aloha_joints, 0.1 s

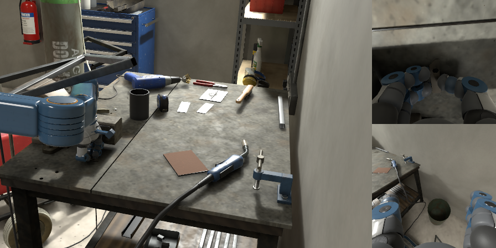R joints 9 -7 -2 145 109 27 -61, 422 -157 292, 77 47 -42, 52 -86 -1, 115, tips 0 -72 116, 15 70 117, -15 70 117. L joints -2 92 -102 116 95 84 -24, 277 486 12, 1 -1 -100, -1 -100 1, 9, tips 0 17 106, 15 -15 108, -15 -15 108. Torso joints 204. Camera 785 -528 624, -18 90 -40, 97 22 5
[-0.040, 1.609, -1.789, 2.025, 1.652, 1.470, -0.424, 0.08, 0.000, 0.017, 0.106, 0.015, -0.015, 0.108, -0.015, -0.015, 0.108, 0.156, -0.120, -0.031, 2.534, 1.911, 0.480, -1.071, 1.00, 0.000, -0.072, 0.116, 0.015, 0.070, 0.117, -0.015, 0.070, 0.117, 0.204]

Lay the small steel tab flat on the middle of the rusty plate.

[-0.039, 1.611, -1.788, 2.024, 1.653, 1.468, -0.423, 0.05, 0.000, 0.015, 0.105, 0.015, -0.014, 0.107, -0.015, -0.013, 0.107, 0.156, -0.120, -0.031, 2.533, 1.911, 0.479, -1.070, 1.00, 0.000, -0.072, 0.116, 0.015, 0.070, 0.117, -0.015, 0.070, 0.117, 0.204]
